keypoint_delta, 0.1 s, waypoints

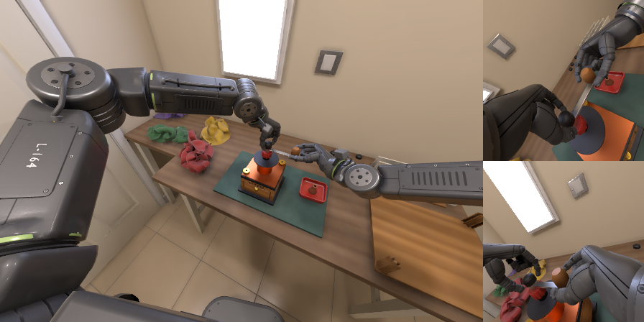R 169 347 386, -85 36 38, 41 0 91, 18, tips 13 18 104, 13 61 105, 5 36 62, -8 34 56, -18 33 50. L 90 342 422, -1 100 -1, -78 -1 -62, 19, tips 13 -17 104, 13 -61 106, 6 -37 53, -8 -34 49, -18 -34 44. Base. Camera 576, 0 70 71, 100 0 0

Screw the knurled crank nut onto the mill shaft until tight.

R501500500501499504497499496t500500500i500500500m501501499r500500499l500500500 L501499502536501482468500520t499502500i500498500m499501509r500501505l500501504 B500500500
